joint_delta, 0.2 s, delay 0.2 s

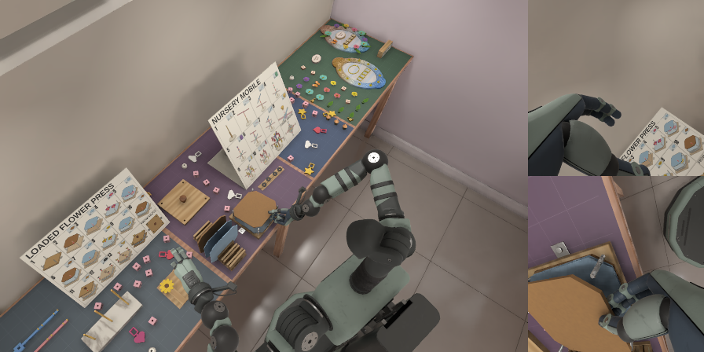R joints 105 36 56 123 29 27 132, 491 -46 76, 79 57 -23, -26 -2 -96, 0, tips 13 33 104, 20 45 105, 5 46 104, -8 36 46. L joints 148 102 89 139 70 15 -55, 421 370 385, 71 0 -70, -70 0 -71, 63, tips 13 -2 105, 20 -77 105, 5 -77 105, -8 -34 55. Torso joints 672. Base. Camera 29 432 1407, 40 -36 -84, -62 -78 4

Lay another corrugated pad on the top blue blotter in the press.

R477495491487477513477500t502519492i498491496m499492496r500500500 L500500500500500500499501t500500500i500501500m500500500r500500500 B500500500
